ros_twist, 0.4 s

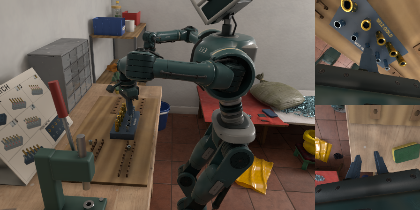R 366 -339 133, 1 1 -100, 97 26 1, 32. L 414 63 89, -7 0 -100, 51 -86 -3, 0. Base. Camera 252 1066 598, 4 -90 -42, -100 -5 3

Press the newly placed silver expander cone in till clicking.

right_twist: {linear: {x: 0.000, y: 0.000, z: 0.000}, angular: {x: 0.00, y: 0.00, z: 0.00}}
right_gripper: {position: 0.032}
left_twist: {linear: {x: -0.008, y: 0.001, z: -0.003}, angular: {x: -0.06, y: -0.40, z: 0.01}}
left_gripper: {position: 0.000}
cmd_vel: {linear: {x: 0.000, y: 0.000}, angular: {z: 0.000}}
